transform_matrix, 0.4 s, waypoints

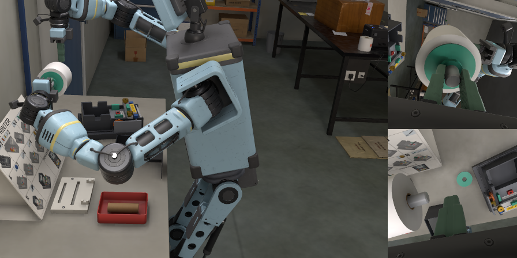R 537 -132 398, -1 0 -100, -1 -100 0, 0. L 537 73 369, -1 -100 2, 0 2 100, 22. Base. Camera 174 1577 959, -8 -90 -44, -100 6 7
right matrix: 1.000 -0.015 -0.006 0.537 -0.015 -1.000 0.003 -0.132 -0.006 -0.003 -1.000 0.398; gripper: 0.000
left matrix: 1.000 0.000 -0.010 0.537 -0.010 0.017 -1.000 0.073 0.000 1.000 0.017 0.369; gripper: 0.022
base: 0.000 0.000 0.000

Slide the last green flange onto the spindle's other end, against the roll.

right matrix: 1.000 -0.031 -0.006 0.518 -0.031 -1.000 0.001 -0.184 -0.006 -0.001 -1.000 0.337
left matrix: 1.000 -0.001 -0.010 0.536 -0.010 0.038 -0.999 0.072 0.002 0.999 0.038 0.372; gripper: 0.000
